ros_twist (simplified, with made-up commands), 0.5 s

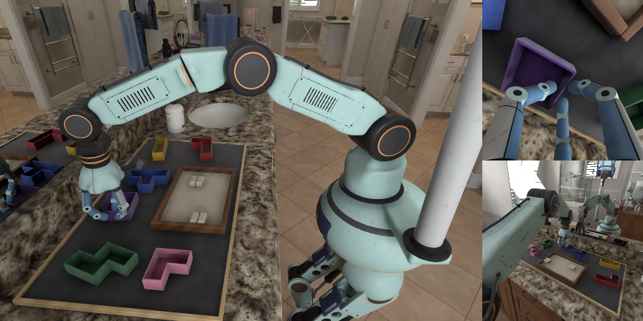R 632 157 944, 0 1 -100, -14 99 1, 21, tips 0 -19 146, 16 9 146, -16 9 146. Base. Camera 281 641 1421, 5 -85 -53, -100 -8 2

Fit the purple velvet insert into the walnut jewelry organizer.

twist: {linear: {x: -0.001, y: 0.001, z: -0.001}, angular: {x: 0.00, y: 0.00, z: 0.00}}
gripper: {position: 0.011}
thumb: {thumb_x: 0.000, thumb_y: 0.013, thumb_z: 0.000}
index: {index_x: -0.008, index_y: -0.003, index_z: 0.000}
middle: {middle_x: 0.008, middle_y: -0.003, middle_z: 0.000}
cmd_vel: {linear: {x: 0.000, y: 0.000}, angular: {z: 0.000}}
